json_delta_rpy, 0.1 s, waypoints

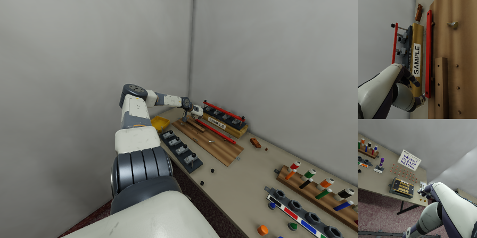R 338 -498 433, 0 0 -100, 100 0 0, 96, tips 15 -12 123, 21 106 124, 4 106 125, -13 107 122, -28 104 102. L 499 703 85, 25 47 -84, -88 47 0, 12, tips 15 -27 125, 15 -66 125, 6 -44 74, -10 -40 66, -21 -39 59. Base. Head 67 36. Camera 85 80 609, 32 74 -59, 92 -40 0

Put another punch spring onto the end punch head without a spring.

{"right": {"position": {"x": -0.9, "y": 0.2, "z": 0.0}}, "left": {"position": {"x": 39.6, "y": 41.7, "z": -8.7}, "rotation": {"roll": 5.5, "pitch": -2.7, "yaw": -2.5}, "thumb": {"thumb_x": 0.2, "thumb_y": 0.1, "thumb_z": 0.0}, "index": {"index_x": -0.1, "index_y": -0.3, "index_z": 0.0}, "middle": {"middle_x": -0.4, "middle_y": -0.2, "middle_z": -0.9}, "ring": {"ring_x": -0.1, "ring_y": -0.1, "ring_z": -0.5}, "little": {"little_x": 0.3, "little_y": 0.0, "little_z": 0.0}}, "base": {"forward": -0.1, "left": 0.0, "turn_left": 0.0}, "head": {"pan": -0.7, "tilt": 0.0}}
